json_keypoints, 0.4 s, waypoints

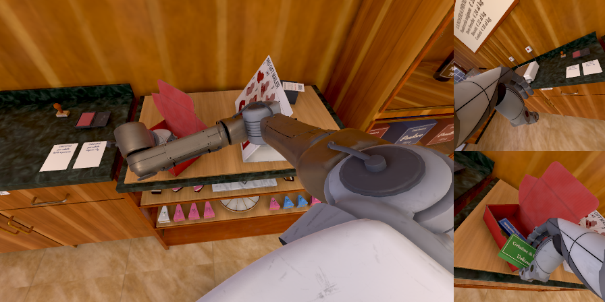R 636 -143 139, 1 -3 -100, 67 -74 3, 53, tips 12 12 134, 25 81 135, 7 81 135, -11 81 131. L 562 455 400, 21 1 -98, -97 -9 -21, 40, tips 14 -22 134, 25 -79 136, 6 -78 135, -11 -79 132. Base. Head -36 50. Camera 118 -43 723, 52 -39 -76, -59 -81 0
{"right": {"points": [635.0, -140.0, 259.4, 611.5, -116.7, 138.5, 660.4, -170.2, 140.4], "thumb": [12.3, 12.3, 133.7], "index": [25.3, 80.7, 135.4], "middle": [7.0, 81.3, 135.2], "ring": [-11.0, 81.3, 131.3]}, "left": {"points": [536.5, 453.8, 517.5, 532.9, 452.5, 393.8, 591.3, 457.8, 406.6], "thumb": [13.9, -22.4, 134.4], "index": [25.2, -79.0, 135.5], "middle": [6.4, -78.3, 135.3], "ring": [-10.9, -78.7, 131.7]}, "base": [0.0, 0.0, 0.000], "head": [-0.634, 0.866]}

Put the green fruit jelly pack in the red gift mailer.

{"right": {"points": [724.2, -168.9, 239.4, 713.4, -146.5, 118.5, 739.0, -198.8, 120.5], "thumb": [13.2, 28.9, 132.0], "index": [23.8, 72.1, 133.5], "middle": [6.7, 77.2, 134.5], "ring": [-11.6, 78.8, 130.7]}, "left": {"points": [537.0, 452.5, 518.0, 533.5, 451.1, 394.4, 592.0, 456.5, 407.3], "thumb": [13.4, -22.1, 134.3], "index": [24.5, -78.6, 135.0], "middle": [6.4, -78.5, 135.4], "ring": [-10.9, -78.8, 131.7]}, "base": [-0.4, 0.1, 0.001]}
